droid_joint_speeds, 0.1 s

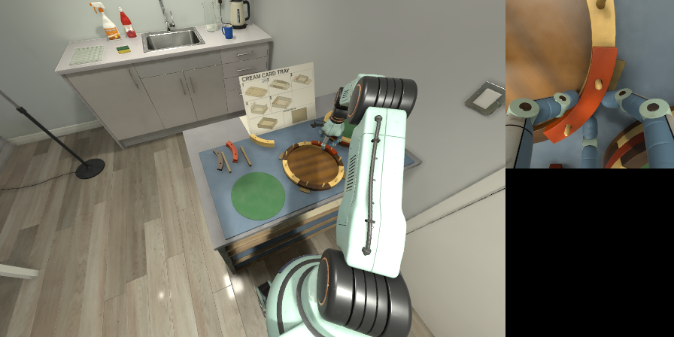R joints 38 54 67 4 55 19, 494 -391 47, 0 1 -100, 51 -86 -1, 29, tips 0 -22 147, 19 12 146, -19 12 146. Torso joints 311. Base. Head -22 53. Camera 38 182 696, 56 -23 -80, -37 -93 0

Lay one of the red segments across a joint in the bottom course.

[0.00, 0.00, -0.01, 0.00, 0.01, 0.00, 0.82, 0.000, 0.000, 0.000, 0.000, 0.000, 0.000, 0.000, 0.000, 0.000, 0.000, 0.000, 0.000, 0.00, 0.00, 0.00]
